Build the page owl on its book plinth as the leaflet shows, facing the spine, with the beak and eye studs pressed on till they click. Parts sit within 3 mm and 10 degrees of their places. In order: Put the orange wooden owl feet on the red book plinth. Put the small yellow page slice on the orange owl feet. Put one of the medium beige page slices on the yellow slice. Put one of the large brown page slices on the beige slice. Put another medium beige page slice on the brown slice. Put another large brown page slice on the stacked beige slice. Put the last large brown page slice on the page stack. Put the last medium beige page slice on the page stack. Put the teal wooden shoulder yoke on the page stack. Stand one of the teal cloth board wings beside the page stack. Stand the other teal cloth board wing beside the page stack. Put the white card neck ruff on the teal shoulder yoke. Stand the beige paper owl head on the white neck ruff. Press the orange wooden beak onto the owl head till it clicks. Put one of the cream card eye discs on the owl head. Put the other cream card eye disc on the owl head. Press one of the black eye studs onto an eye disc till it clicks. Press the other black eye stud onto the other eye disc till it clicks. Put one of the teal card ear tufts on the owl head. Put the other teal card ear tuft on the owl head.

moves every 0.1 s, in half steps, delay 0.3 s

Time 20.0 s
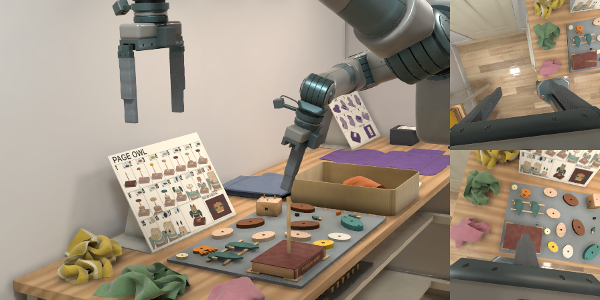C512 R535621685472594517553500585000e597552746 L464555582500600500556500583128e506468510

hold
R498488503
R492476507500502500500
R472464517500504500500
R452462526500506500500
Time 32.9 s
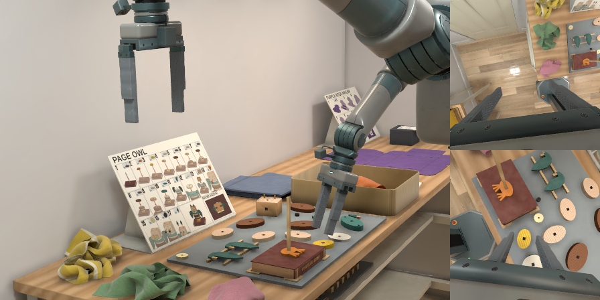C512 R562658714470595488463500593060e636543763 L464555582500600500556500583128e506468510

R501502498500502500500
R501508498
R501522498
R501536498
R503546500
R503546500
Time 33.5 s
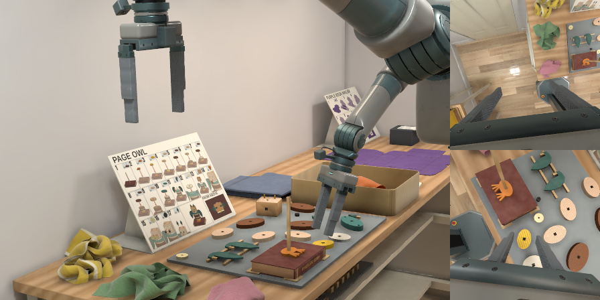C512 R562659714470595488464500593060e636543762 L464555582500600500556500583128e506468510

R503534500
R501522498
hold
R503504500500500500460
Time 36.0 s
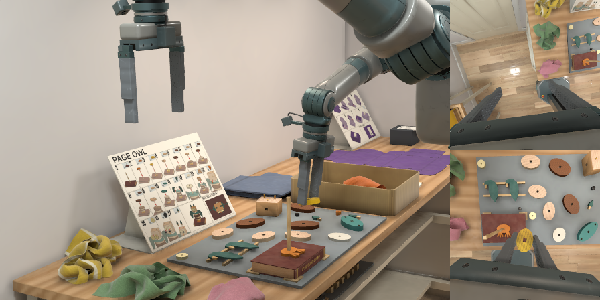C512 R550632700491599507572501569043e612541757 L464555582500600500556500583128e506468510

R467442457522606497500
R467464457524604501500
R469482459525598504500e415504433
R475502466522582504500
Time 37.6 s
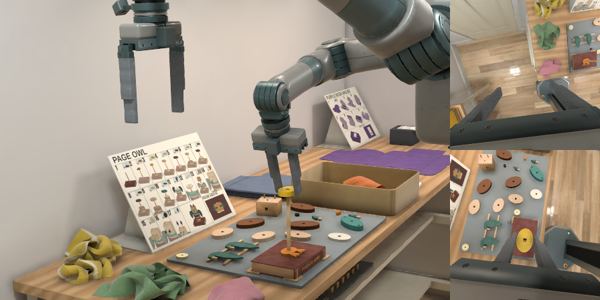C512 R537621685517594528585500447043e576542732 L464555582500600500556500583128e506468510

hold
R504498501
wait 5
R504500501
R506504502
R506510502
R503512502
R502512501
R503512500
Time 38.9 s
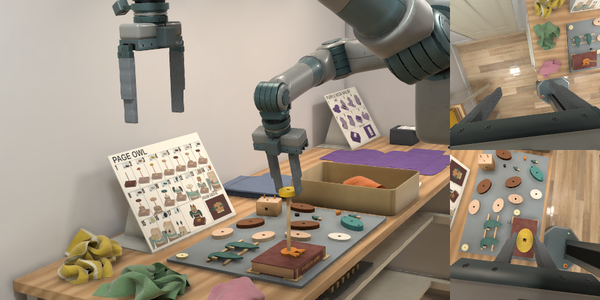C512 R537622685517594528585500447043e576542733 L464555582500600500556500583128e506468510

R503510500
hold
hold
hold
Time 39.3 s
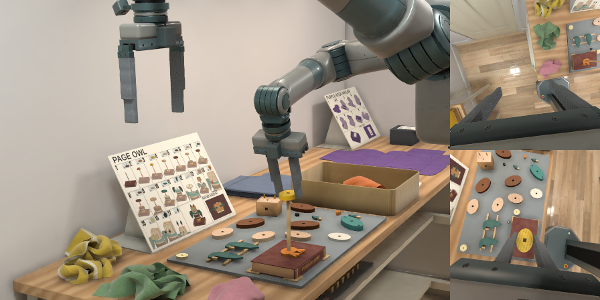C512 R537624685517594528585500447043e576543732 L464555582500600500556500583128e506468510

R504512501
R504528501
R504562501
R503588500
R503610500
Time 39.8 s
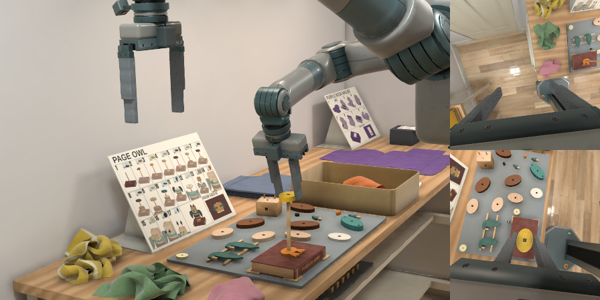C512 R537625685517594528585500447043e576544732 L464555582500600500556500583128e506468510

R503616500e503564477
R503612500
R502600501
R502574501
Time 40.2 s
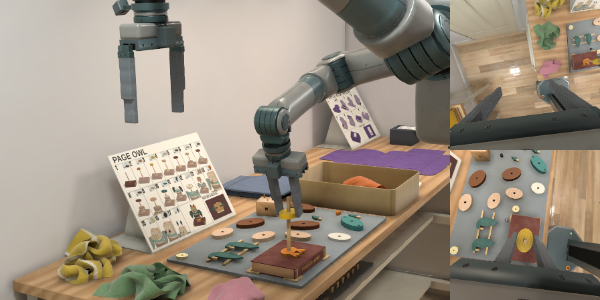C512 R537639685518594528585499447043e577552730 L464555582500600500556500583128e506468510

R502546501
R503520500
hold
hold
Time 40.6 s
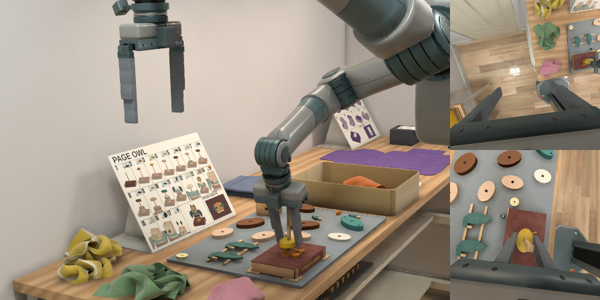C512 R537657685518594528585500447043e577562726 L464555582500600500556500583128e506468510

R504500501500500500510
R504500501500500500508
hold
hold
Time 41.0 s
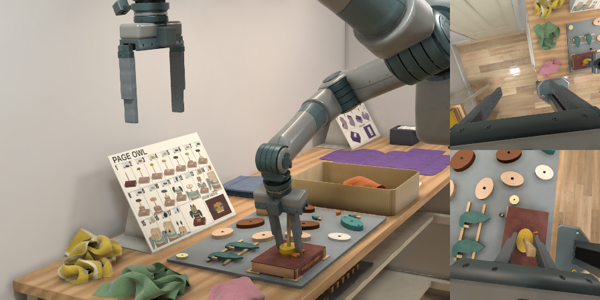C512 R537660685517594528585500447043e578564726 L464555582500600500556500583128e506468510

R502498501
R502492501
R502484501
R503464500
R503446500
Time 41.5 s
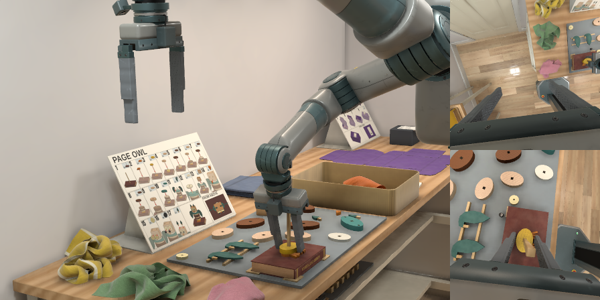C512 R537660685517594528585500447051e578564726 L464555582500600500556500583128e506468510

R504436501499502502500
R508438503
R515454514499504502500
R522472524499506502500
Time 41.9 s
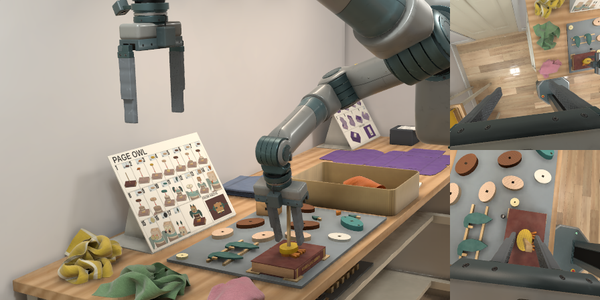C512 R537653685517595528585500448051e578561727 L464555582500600500556500583128e506468510

R534488538496510502500e537484541
R538496552495512504500
R534498564494514505500
R523500575494514505517
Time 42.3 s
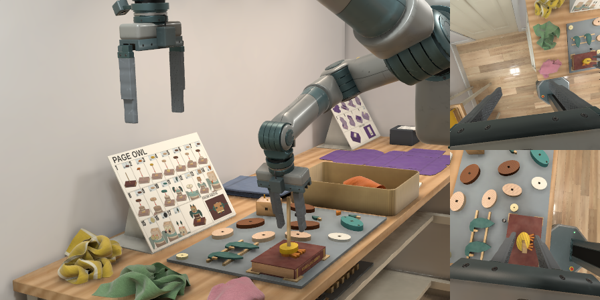C512 R539646687517595527584501445051e580557731 L464555582500600500556500583128e506468510

R498498592495516504500
R473500608495516504500
R444502626495516504500
R427508635495514506500
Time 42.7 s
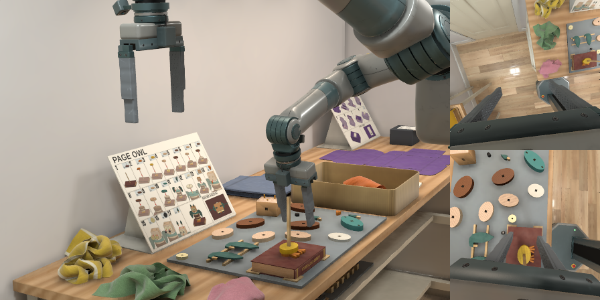C512 R544646699516596522579501439068e589555740 L464555582500600500556500583128e506468510

R420524635495512506500e495500496
R425540621496510505500e477512480
R442552592498508503500
R461556561500506503500
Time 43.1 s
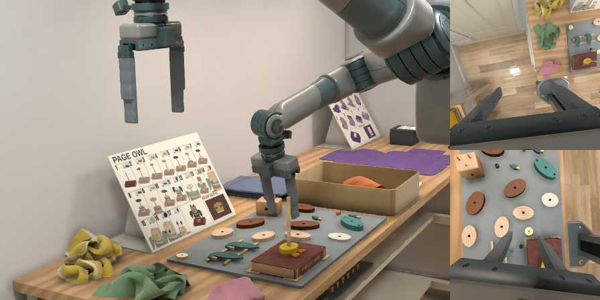C512 R534647720516597517573500431068e595553745 L464555582500600500556500583128e506468509

R480544530
R493530510
R500514500
hold
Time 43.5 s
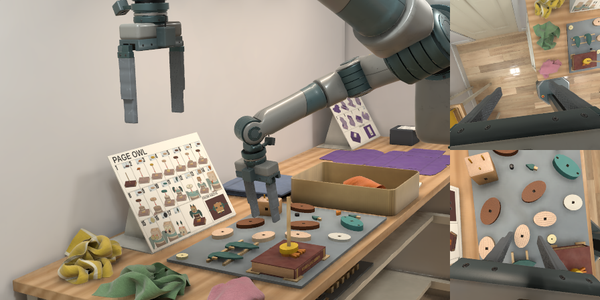C512 R524656736516598514569499428068e592555741 L464555582500600500556500583128e506468509

hold
hold
R502502501499500502500
R502508501
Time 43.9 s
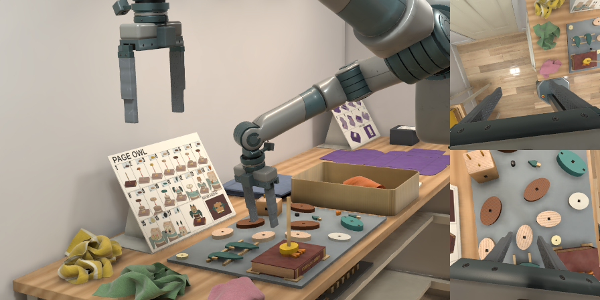C512 R524659736515598515569500428068e591558740 L464555582500600500556500583128e506468509

R504522501
R503536500
R503546500
R503546500
R503534500
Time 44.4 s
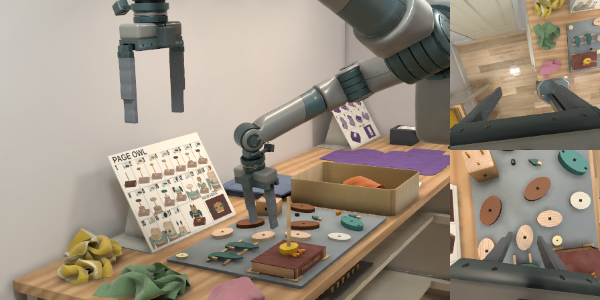C512 R523660736515598514569500428068e591559739 L464555582500600500556500583128e506468509

R504522498
hold
R503502500500500500460
R502498501500500500460
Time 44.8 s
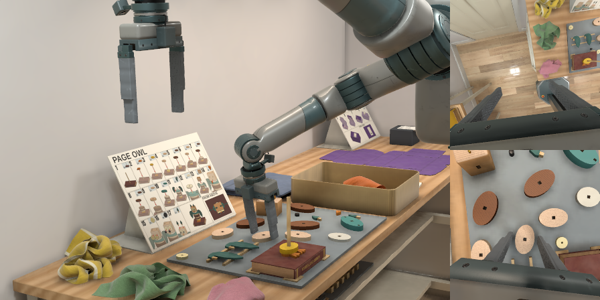C512 R524668736515598514569500428068e590564736 L464555582500600500556500583128e506468509

R502498501500500500460
R503498500500500500490
R503498500500500500490
R504492501500500500490
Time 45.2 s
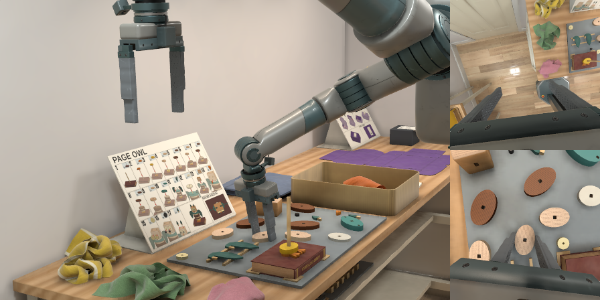C512 R524669736515598514569500428051e589565736 L464555582500600500556500583128e506468509

R504482501
R503462500
R503444500e499466517
R503434492
R507432480500498500500
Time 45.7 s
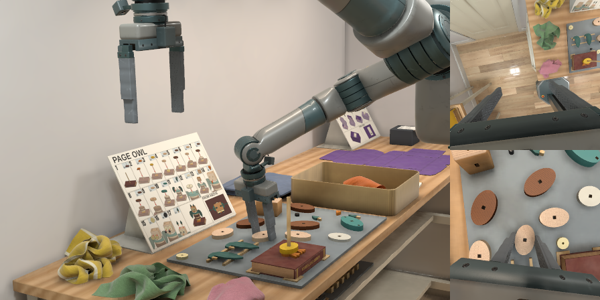C512 R524669736515598514569500428051e590564736 L464555582500600500556500583128e506468509

R514426458500494500500
R520416435500490500500
R526398409498488499500
R530386395498486499500e495446514
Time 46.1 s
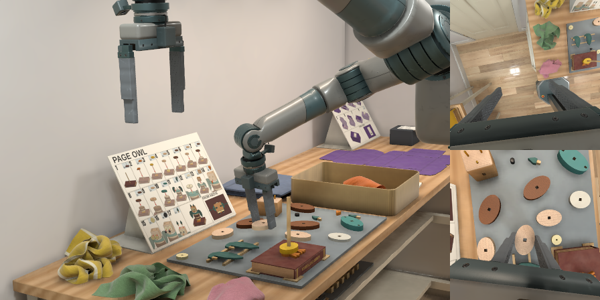C512 R524659735515598514569500428051e591558740 L464555582500600500556500583128e506468509

R531378383498484499500e487442507
R533376381498484499500e476440499
R534384380498484499500e469444491
R534394383500484497500
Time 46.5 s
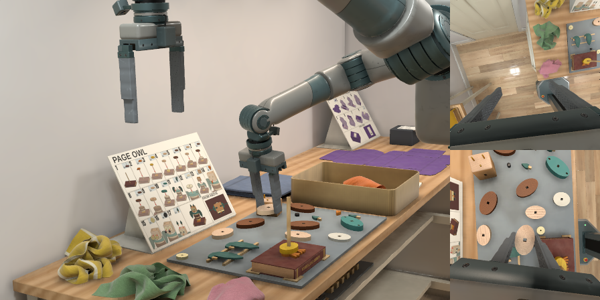C512 R527643721513598515574501433051e593550744 L464555582500600500556500583128e506468509

R533420387500484497500
R531446397500486497500
R524484420498490499500
R516512447498492499500
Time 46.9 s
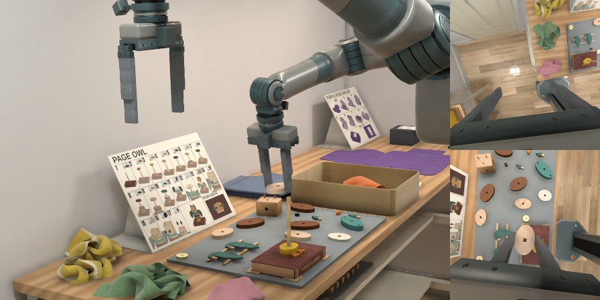C512 R533623701511598517580501440051e589540744 L464555582500600500556500583128e506468509

R511530473
R507530488
R504520495
R504510498
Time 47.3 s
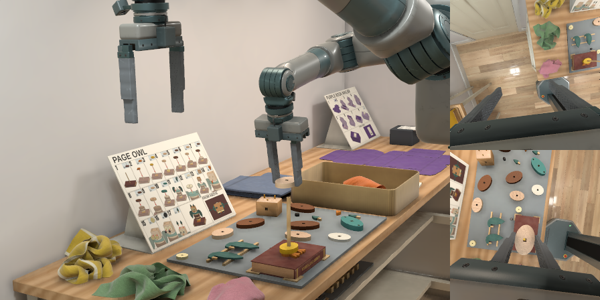C512 R536617686511598518584500446051e583538739 L464555582500600500556500583128e506468510

R503502500
hold
hold
hold
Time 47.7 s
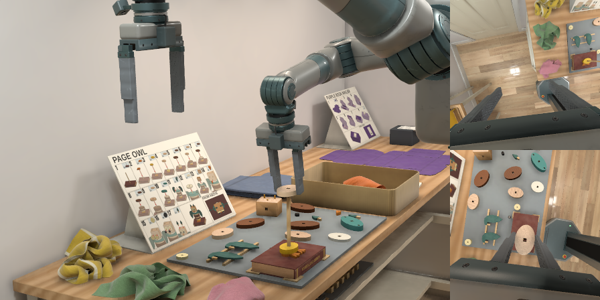C512 R537622685511598517585500447051e582541738 L464555582500600500556500583128e506468510

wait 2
R502500501
R502504501
R503510502
R504512501
R504514501
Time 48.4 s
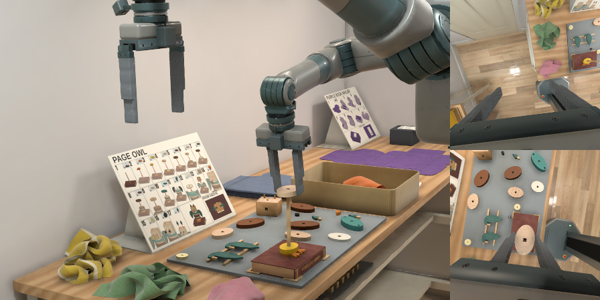C512 R537622685511598517585500447051e582541738 L464555582500600500556500583128e506468510

R503512500
R503510500
hold
hold
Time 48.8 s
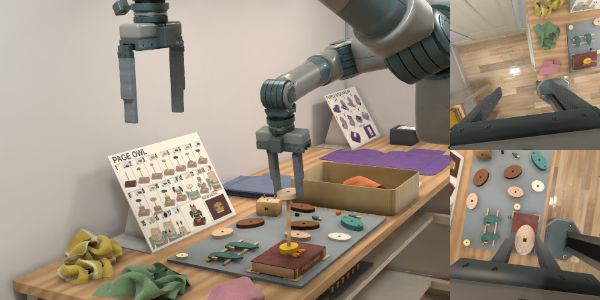C512 R537624685511598517585500447051e582543738 L464555582500600500556500583128e506468510

hold
R504510501
R504526501
R503556502
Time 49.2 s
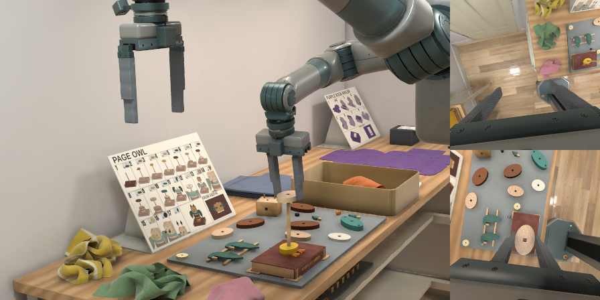C512 R537625685511598517585500447051e582544738 L464555582500600500556500583128e506468510

R502582501
R502602501e501554483
R503608500e501560478
R503602500e501558478
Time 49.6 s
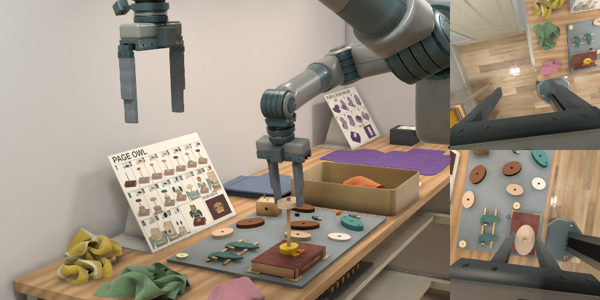C512 R537631685511598517585500447051e582546737 L464555582500600500556500583128e506468510

R503590500e503554480
R503566500
R503540500
R503516500
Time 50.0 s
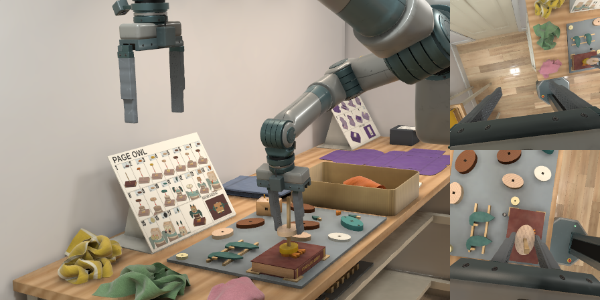C512 R537650685511598517585500447051e583556734 L464555582500600500556500583128e506468510

hold
hold
R503500502500500500510
R503500502500500500508
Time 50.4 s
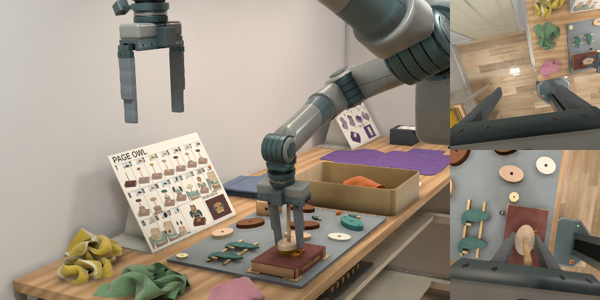C512 R537657684511598517585500447051e583562732 L464555582500600500556500583128e506468510

hold
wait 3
R503494500
R503482500
R501466498
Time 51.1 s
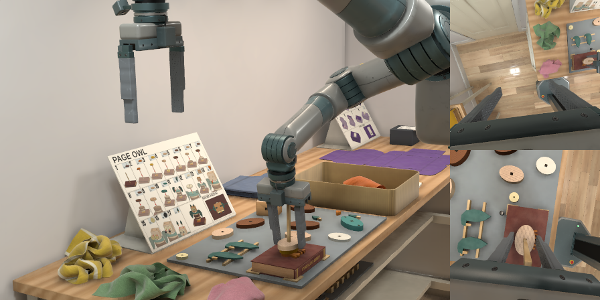C512 R537657685511598517585500447059e583562732 L464555582500600500556500583128e506468510

R502458501
R504458505500502500500
R509472524500510503500
R515486549498520506500
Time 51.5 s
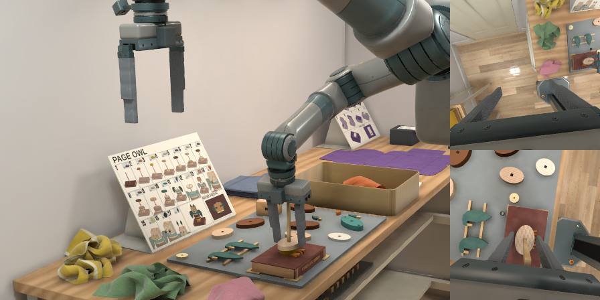C512 R537655685511598517585500447059e583561733 L464555582500600500556500583128e506468510

R523496585498534509500
R530500616496544512500
R534498637495552514500e605484573
R538500645495556514515
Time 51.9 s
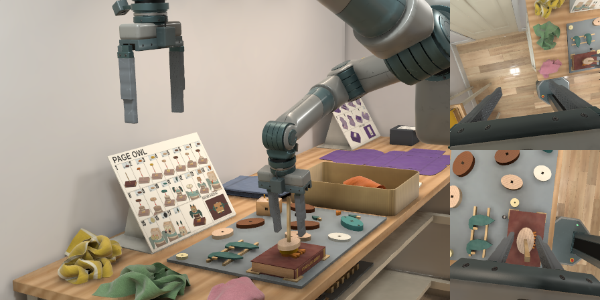C512 R538650688510598517582501443059e586558736 L464555582500600500556500583128e506468510

R537498646495558514500
R538498645494558511500
R537498646494558511500
R537498646494558511500e593488533
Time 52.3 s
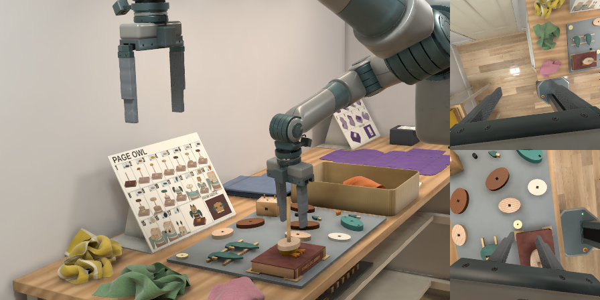C512 R543650710507599512562505422059e603555749 L464555582500600500556500583128e506468510

R538500645493558510500e582484528
R536504641493556510500
R530522619494548508500
R524542591496536505500
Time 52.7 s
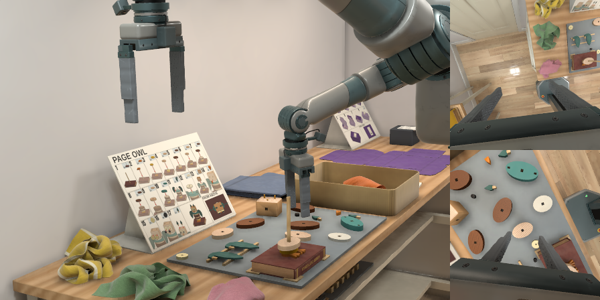C512 R549650735504600506531504405074e622554757 L464555582500600500556500583128e506468509

R514550554498522503500
R508546526
R502528507
hold
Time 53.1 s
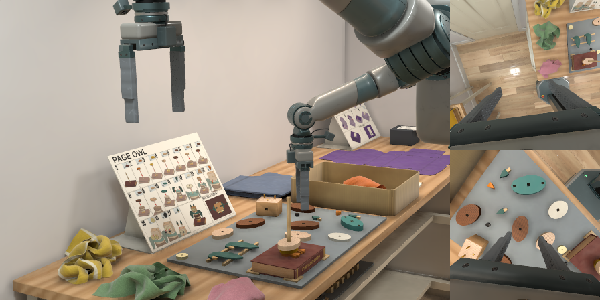C512 R554653756500600500502500400074e632553759 L464555582500600500556500583128e506468509

hold
hold
hold
hold
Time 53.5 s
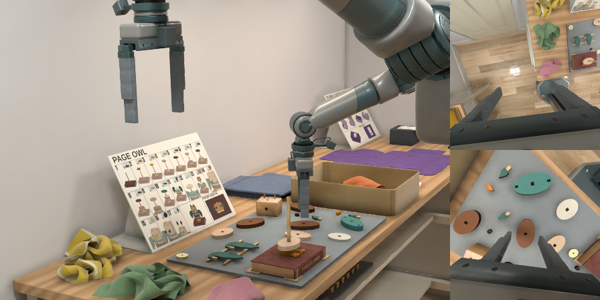C512 R554659760500600500497500400074e633556758 L464555582500600500556500583128e506468510

R500498497
hold
hold
hold
R502502497
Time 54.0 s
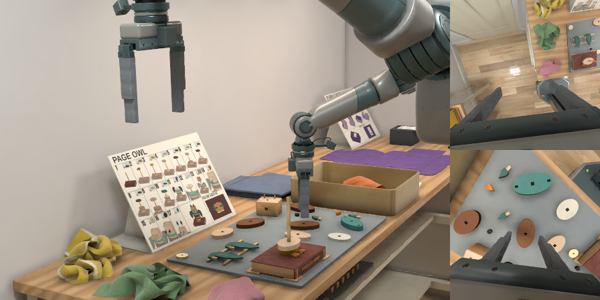C512 R554659760500600500497500400074e632556758 L464555582500600500556500583128e506468510

R502508497
R502522497
R502536497
R502546497
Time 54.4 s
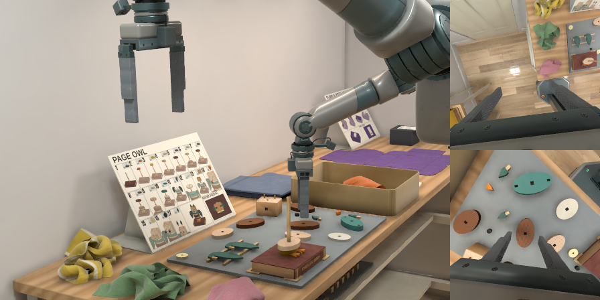C512 R554660759500600500497500400074e632556758 L464555582500600500556500583128e506468510

R501546498
R502534501
R503522500
hold
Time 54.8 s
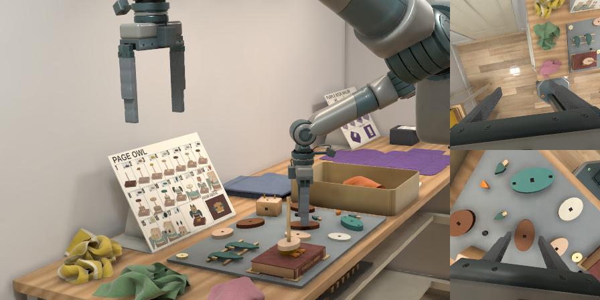C512 R554666759500600500497500400074e631559757 L464555582500600500556500583128e506468510

R501502498500500500460
R501498498500500500460
R501498498500500500460
R501498498500500500490
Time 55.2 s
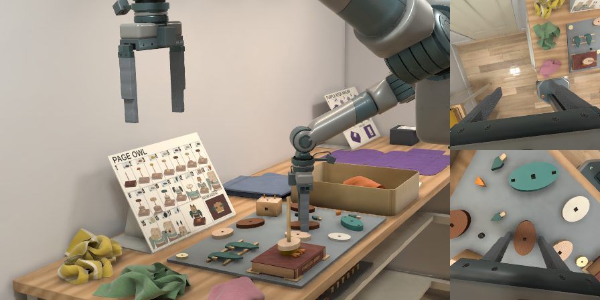C512 R554670759500600500497500400072e630562756 L464555582500600500556500583128e506468510

R501496498500500500490
R503488500500500500490
R503476500
R502456501e503474510
R500436497e505464514
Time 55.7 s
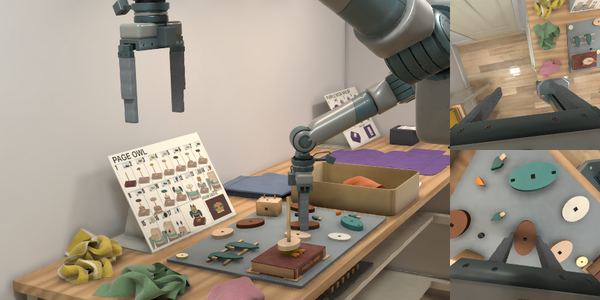C512 R554670759500600500497500400057e630562756 L464555582500600500556500583128e506468510

R498430483500494500500
R494430465500486500500
R487426432500474500500
R479412406500462500500
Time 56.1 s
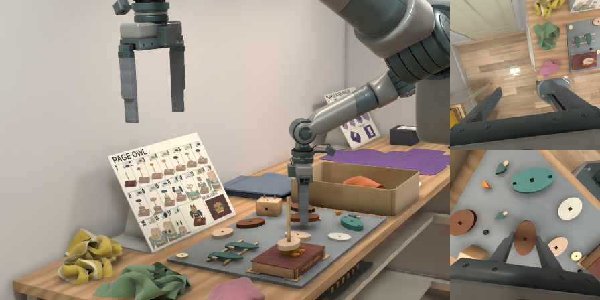C512 R554662759500600500497500400057e631559757 L464555582500600500556500583128e506468510

R474402382498454499500
R472394373498450499500e452458501
R469392366498448499500e440456497
R470392364498446499500e430456492
